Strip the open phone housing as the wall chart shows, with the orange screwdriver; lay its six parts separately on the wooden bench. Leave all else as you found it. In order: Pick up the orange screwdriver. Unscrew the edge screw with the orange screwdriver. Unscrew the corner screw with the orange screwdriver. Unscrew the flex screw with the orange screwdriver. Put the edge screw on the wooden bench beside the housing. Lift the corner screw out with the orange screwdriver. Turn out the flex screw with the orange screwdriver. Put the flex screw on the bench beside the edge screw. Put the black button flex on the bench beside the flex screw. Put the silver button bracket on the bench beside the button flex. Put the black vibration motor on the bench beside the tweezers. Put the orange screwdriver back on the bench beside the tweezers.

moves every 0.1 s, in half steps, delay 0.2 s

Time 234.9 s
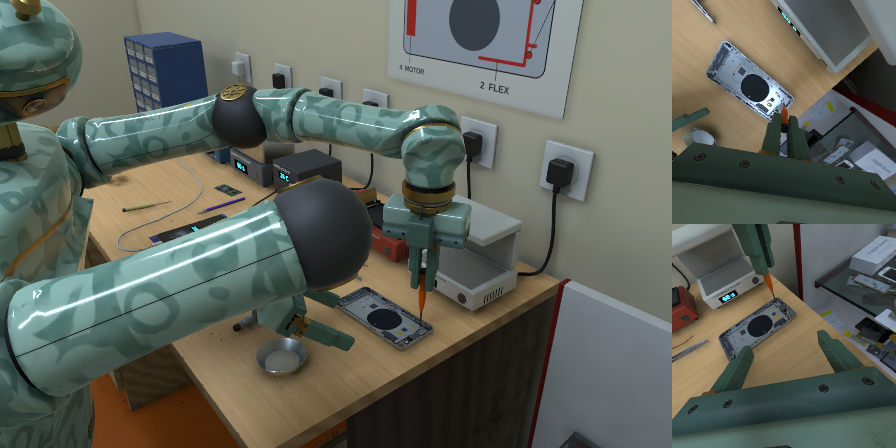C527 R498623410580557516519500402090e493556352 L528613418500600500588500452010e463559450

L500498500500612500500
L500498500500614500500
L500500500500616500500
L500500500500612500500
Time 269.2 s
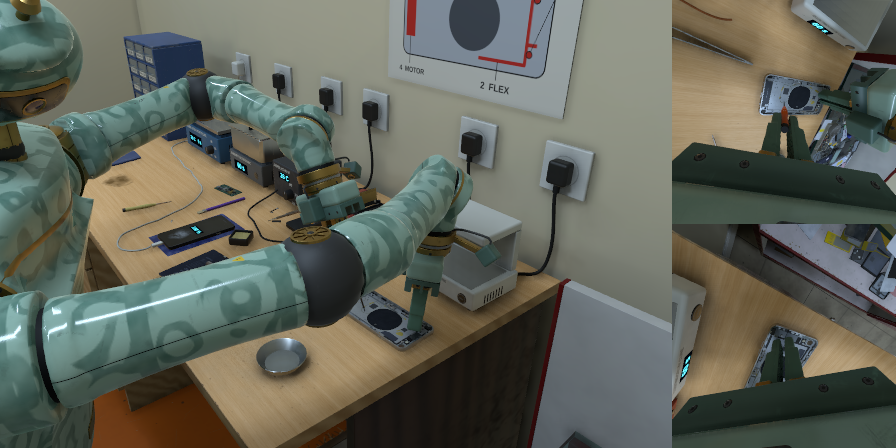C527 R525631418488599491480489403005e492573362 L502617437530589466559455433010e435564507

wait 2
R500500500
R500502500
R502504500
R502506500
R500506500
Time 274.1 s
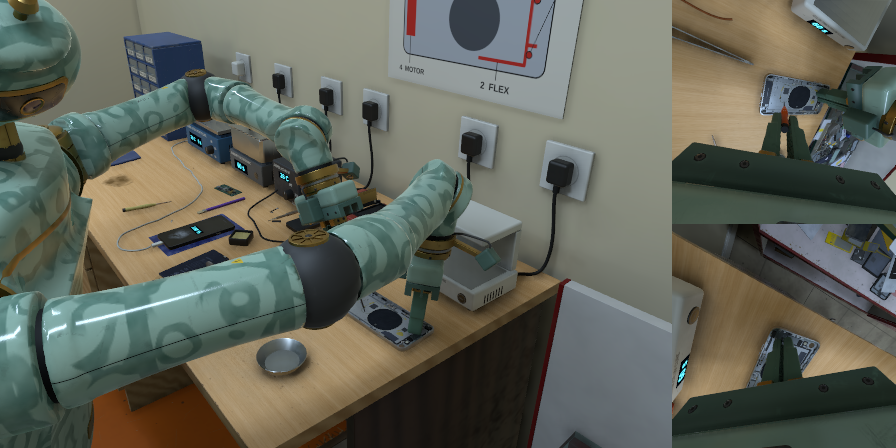C527 R525633418488599491480489403002e492574363 L502617437531589465558454433010e434565507

R500508500
R500506500
R500502500
hold
R500500500
hold
R500500500
R500500500
hold
R500500500
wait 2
L500500500500500500500
hold
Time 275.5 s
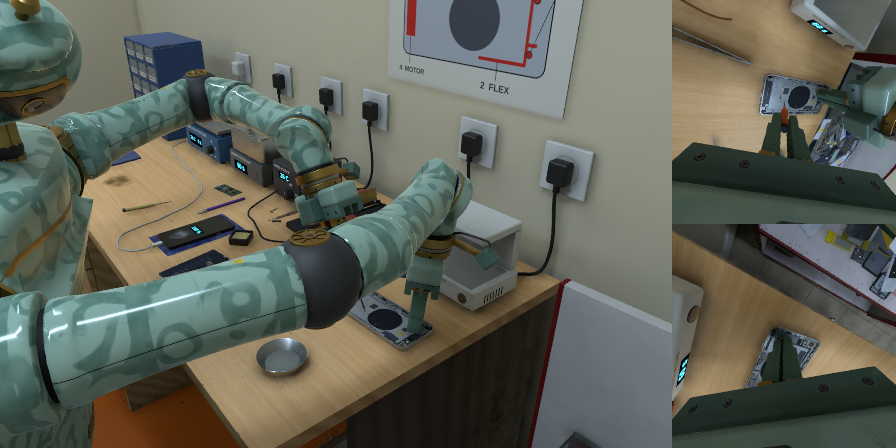C527 R525632418488599491480489403001e492574363 L502617437531589465558454433010e434565507

hold
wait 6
R500496500
R500494500500500500507
R500492500
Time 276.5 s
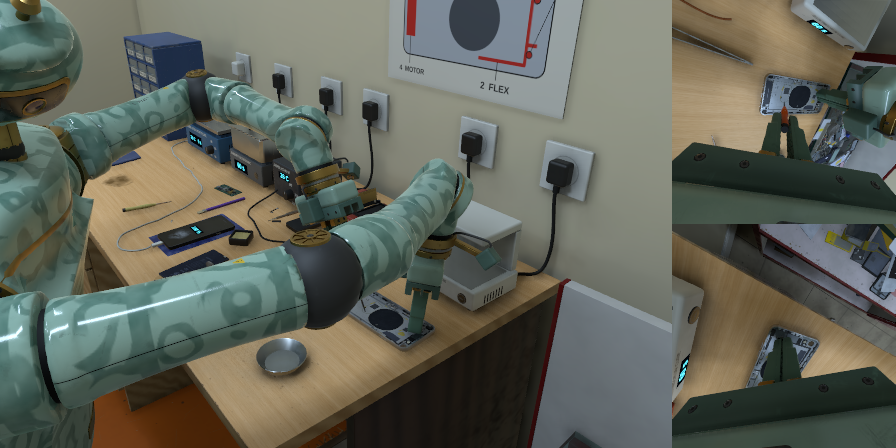C527 R525632418488599491480489403001e492574363 L502617437531588465558453433010e434565507

R498494500
R498496500
hold
hold
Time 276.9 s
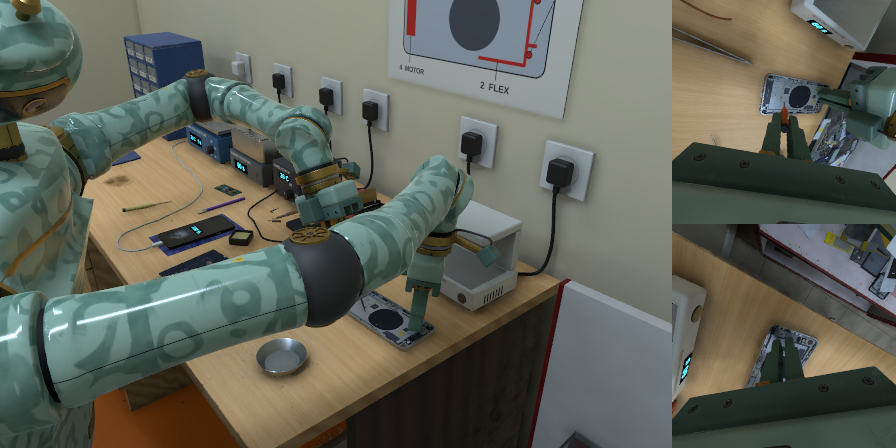C527 R525631418488599491480489403005e492573363 L502617437531588465558453433010e434565508

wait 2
R502500498500490498500 L500502500
R506500498498484496500 L500504500
R506500500498486496500
L500506500
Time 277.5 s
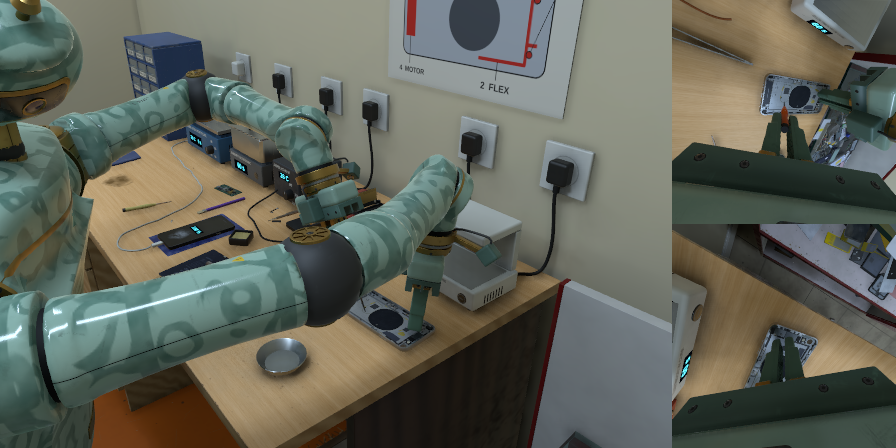C527 R525631418489599491482489402005e492573363 L502617437531588465558453433010e434565508

R500500500
hold
hold
hold
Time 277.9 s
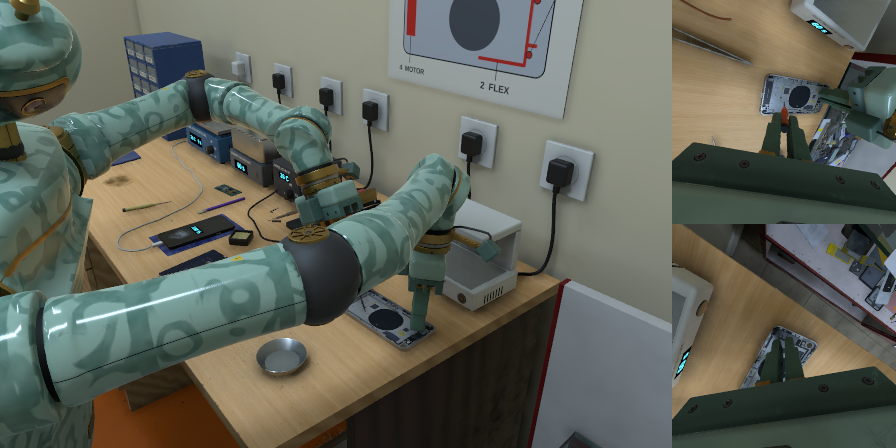C527 R526631418491599489488488401005e491573363 L502617438531588465558453433010e434565508

hold
R500502500
R500504500
R500504500
R500504500
R500506500
R500506500
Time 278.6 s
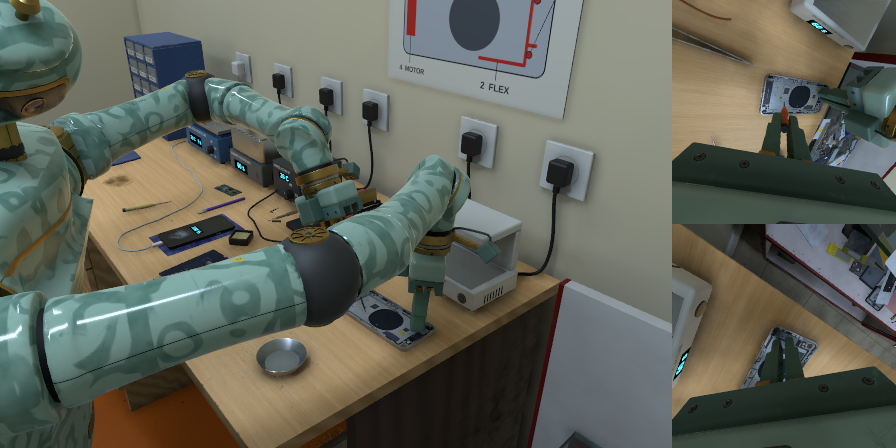C527 R526632418491599489488488401005e492574363 L502617438531588464558453433010e434565508

R500504500
R500504500
hold
hold
hold
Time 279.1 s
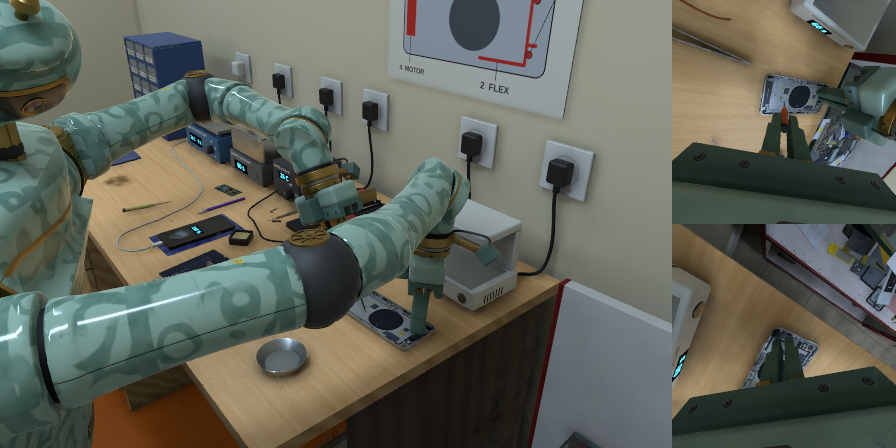C527 R526633418491599489488488401005e492574363 L502617437531588465558453433010e434565508

hold
hold
R500506500
R500508500
R500512500
hold
R500514498500500500497 L500506500
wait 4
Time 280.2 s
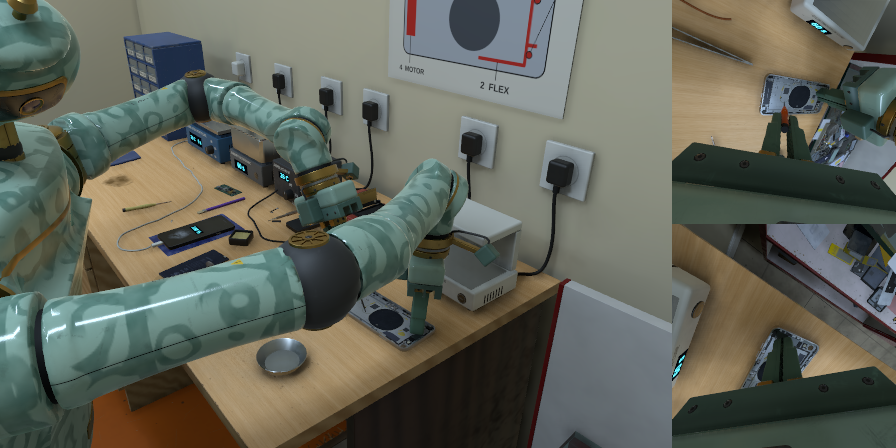C527 R526633418492599489488488401002e492574363 L502617437532588465558453433010e434565508

hold
R500512500500500502506
hold
hold
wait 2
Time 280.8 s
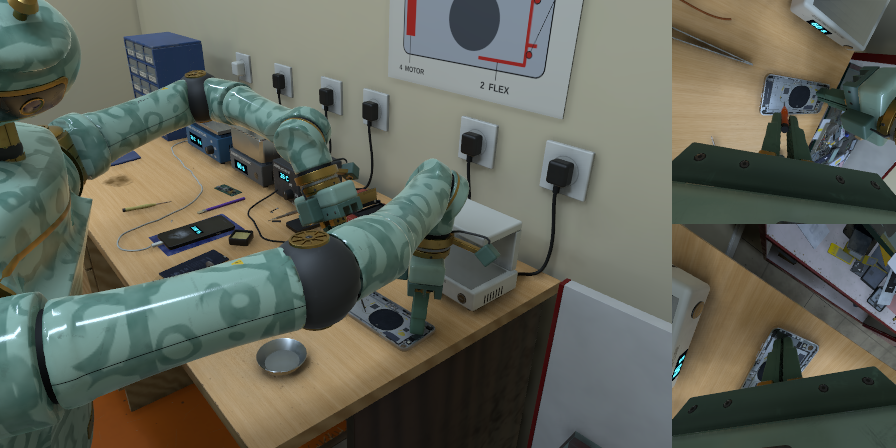C527 R526633418491599489488488401002e492574363 L502617437532588465558453433010e434565508

hold
R502508500
R502504500
R502500500
R502498500
R502494500
R502492500
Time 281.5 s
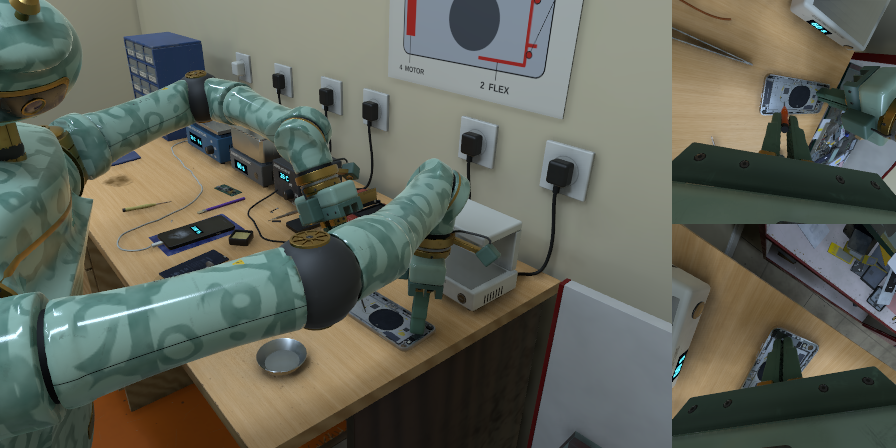C527 R526633418491599489488488401002e492574363 L502617438531588464558453434010e434565508

R500496500500500500490
hold
hold
hold
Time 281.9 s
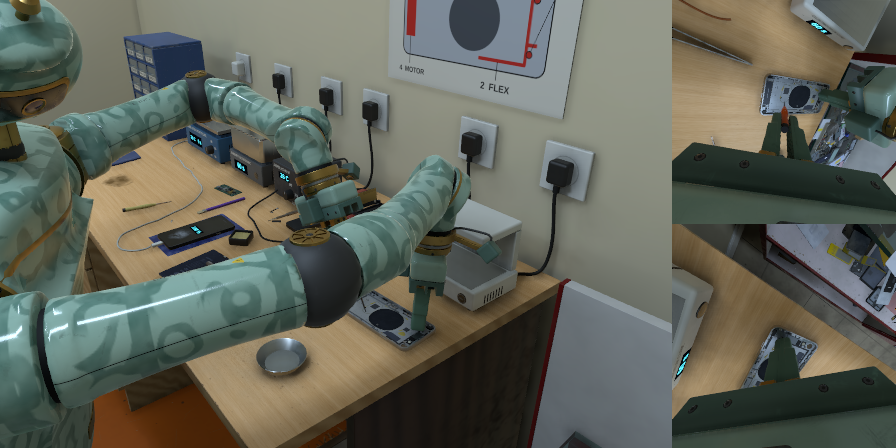C527 R526631418491599489488488401000e492574363 L502617438531588464558453434010e434565508

R500500500 L500500500500500500500
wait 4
R498492498502506500500
R496486498502516500510
R494488496504532498507
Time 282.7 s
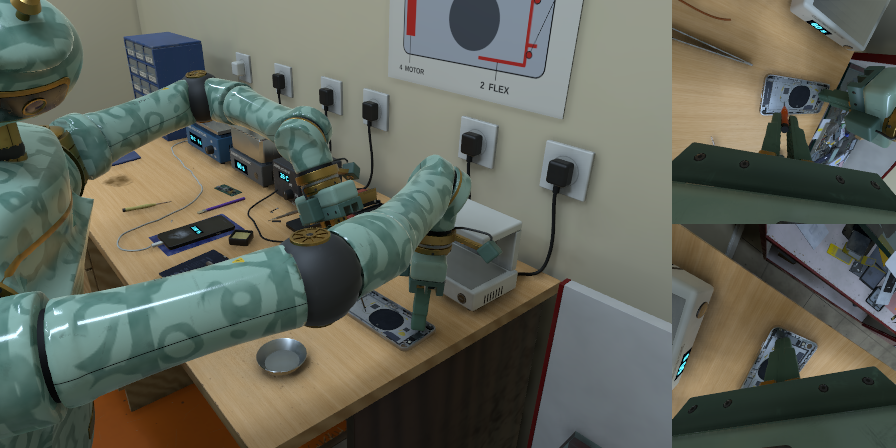C527 R526631418491599489488488401000e492574363 L502617438531588464558453434010e434565508

R490494495508546498500
R490498493510554499504
R490498493508554500505
R490498495508554500500
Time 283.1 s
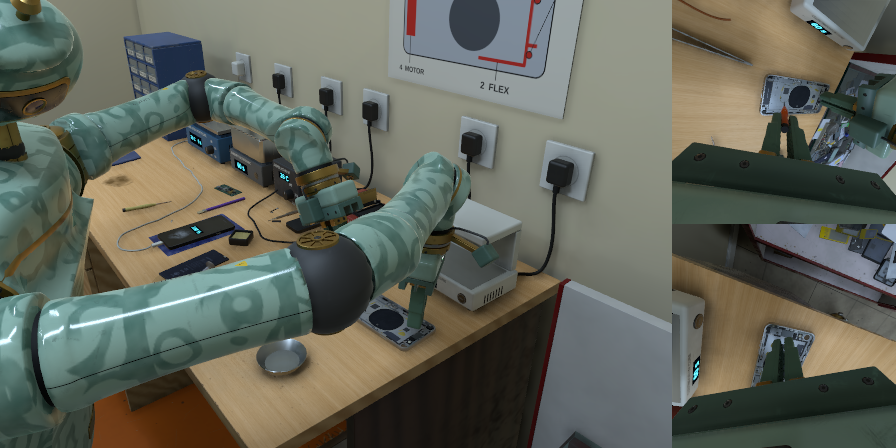C527 R525629417491599496463493407005e494572357 L502617438531588464558452434010e434565508

R492498495508554498500e509482457
R492498493508554498500
R490500493508554500500
R492500493510554499500
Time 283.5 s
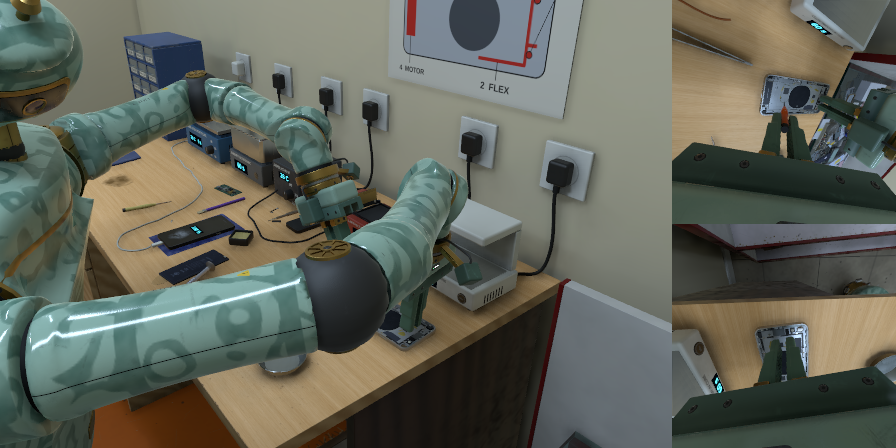C527 R523629416492600505430498429008e497569348 L502617438531588464558453434010e434565508

R492500493510554497500
R492500493508554498500
R492500495508552500503
R494508494506540500503e501488482
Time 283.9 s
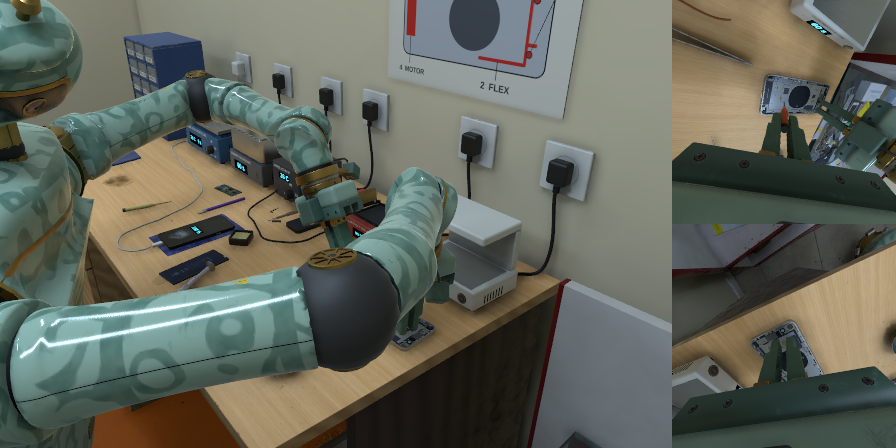C527 R521629414498599514408503461008e498566340 L502617438531588464558453434010e434565508

R496512496504524500496e499492490
hold
hold
hold
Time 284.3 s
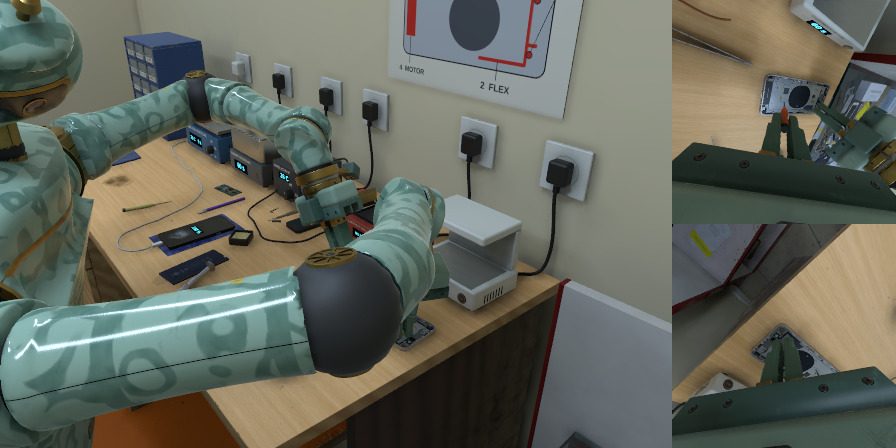C527 R520630414502598518401504486004e498563335 L502617438531588464558453434010e434565508

hold
R500500500
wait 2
R500502500
R502504500
R502504500
R502504500
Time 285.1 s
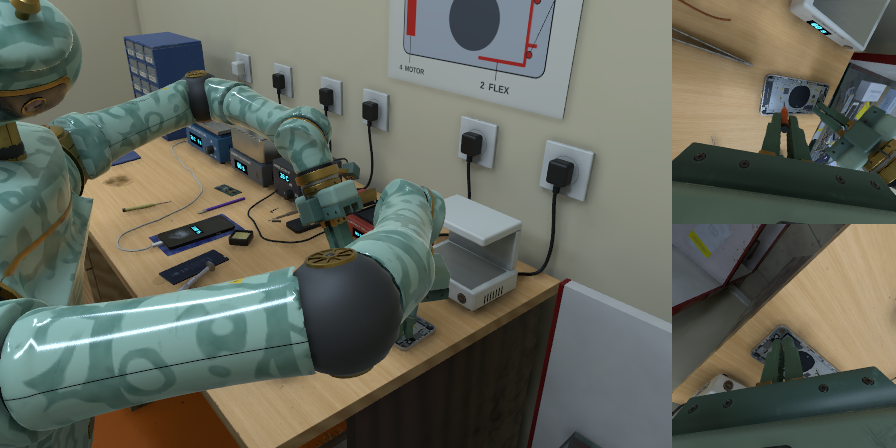C527 R520631414502598518401504486004e498564335 L502617438531588464558453434010e434565508

R500506500
hold
R500500500
hold
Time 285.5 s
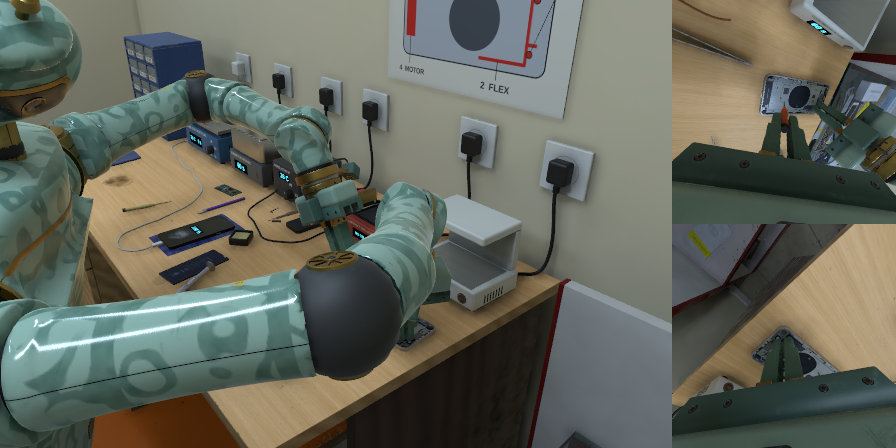C527 R520632414502598518401504486004e498564336 L502617438531588464558452434010e434565508

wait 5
R498500500
hold
hold
hold
hold
R500500498
hold
R498502498
hold
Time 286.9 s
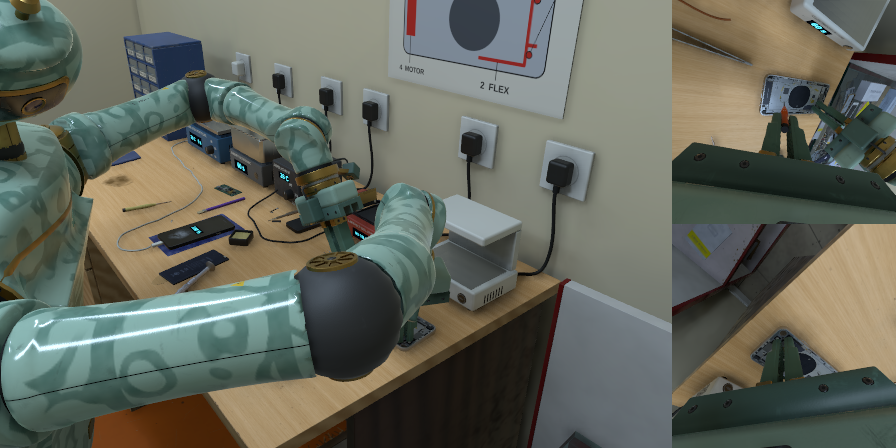C527 R520632413502598518401504486004e498564336 L502617438531588464558452434010e434565508

hold
R500500500
hold
hold
R500502500
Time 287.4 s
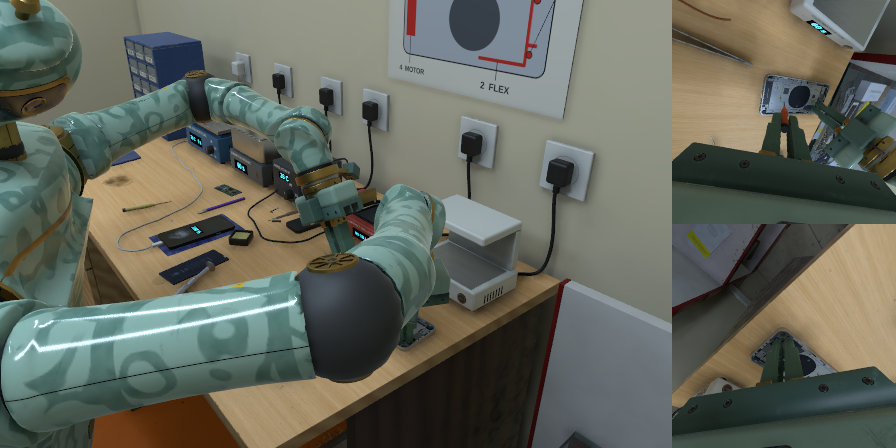C527 R520632413502598518401504486004e498565335 L502617438531588464558452434010e434565508

hold
R500504500
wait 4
R500502500500500500497
hold
hold
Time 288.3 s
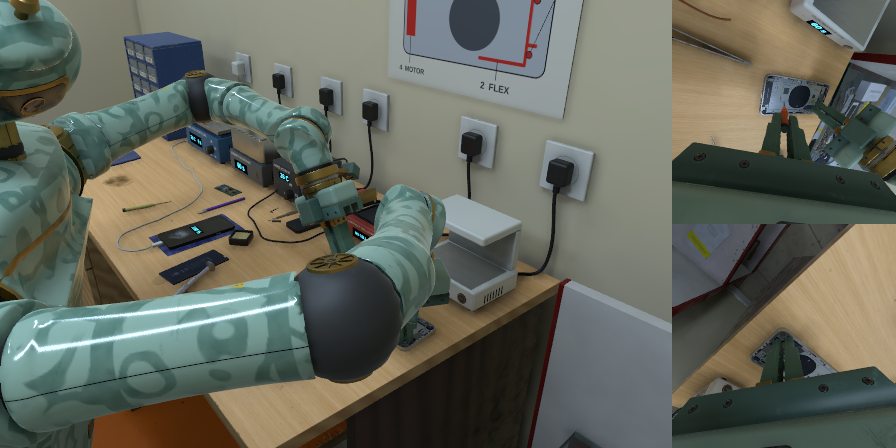C527 R520632413502598518401504486004e498565335 L502617438532588464558452434010e434565508

hold
hold
R500504500500500500509
hold
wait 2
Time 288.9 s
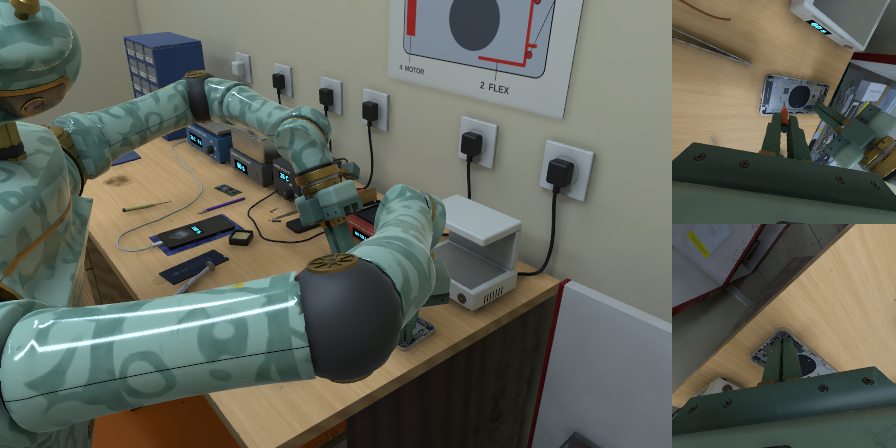C527 R520632413502598518401504486002e498565335 L502617438531588464558452434010e434565508

hold
R498500500
R498498500
R500496500
R500494500
L500500500
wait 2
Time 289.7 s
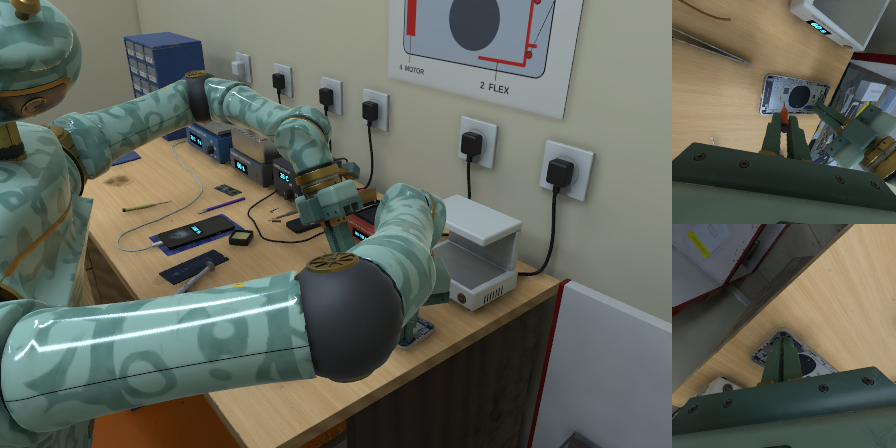C527 R520632413502598518401504486002e498565335 L502617438531588464558452434010e434565508

R500498500500500500505
hold
hold
R500500500500500500505
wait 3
L500502500
L500504500
L500506500
R498498500
hold
L500506500
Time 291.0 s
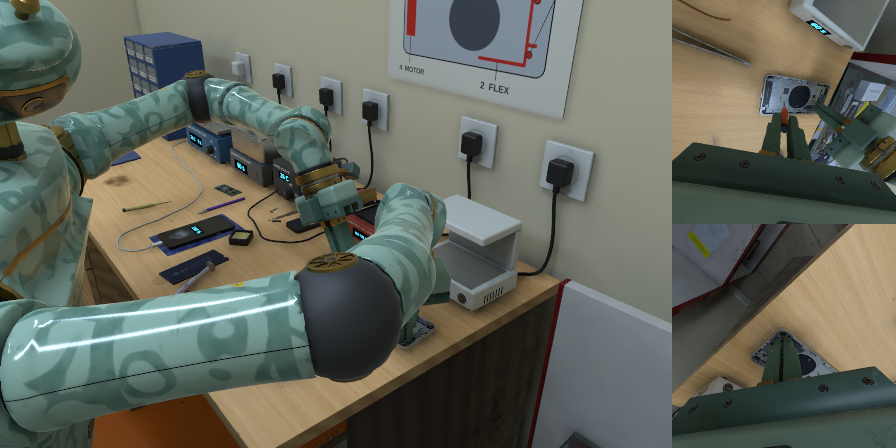C527 R520632413502598518401504486002e498565335 L502617438532588464558452434010e433565508

hold
hold
hold
R500492498
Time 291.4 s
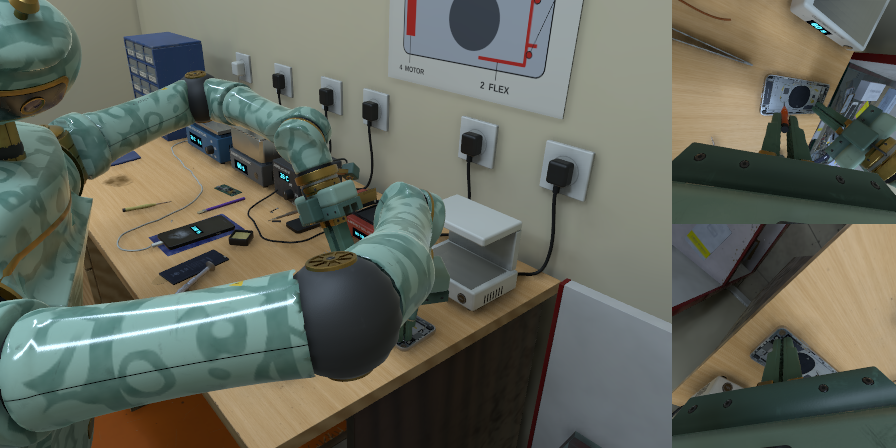C527 R520632413502598518401504486002e498564335 L502617438532588464557452434010e433565508

R498484492
R491486477496500502500
R482494461494498504500
R479500453494498504500
R479504453494498504500
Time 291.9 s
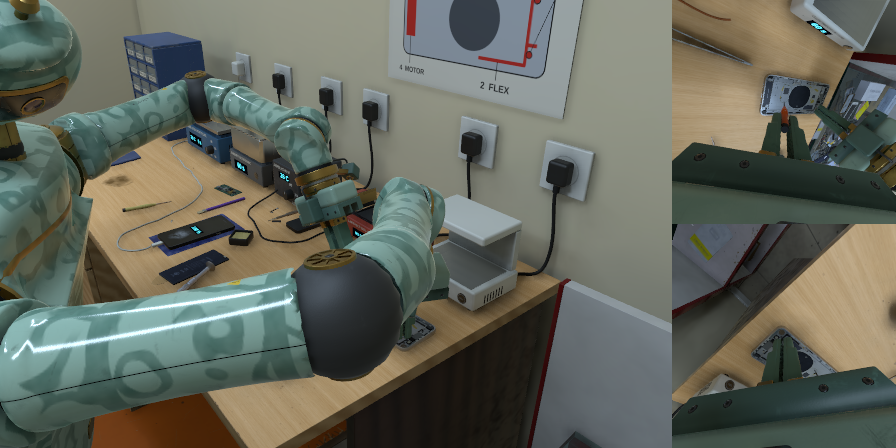C527 R519629411501599517401504486002e498563333 L502617438532588464557452434010e433565508

R486510469
R495516488
R500512498
hold
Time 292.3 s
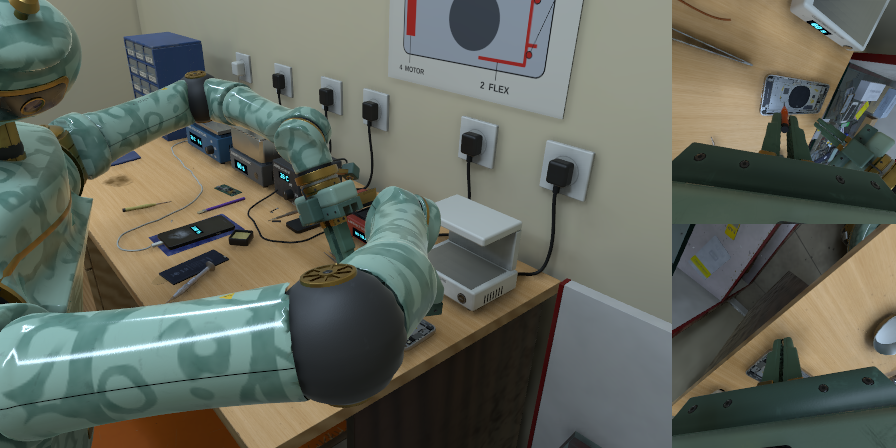C527 R515630403499599514401501484002e498562326 L502617438532588464557452434010e433565508

R500500500
hold
hold
R500502500
R500504500
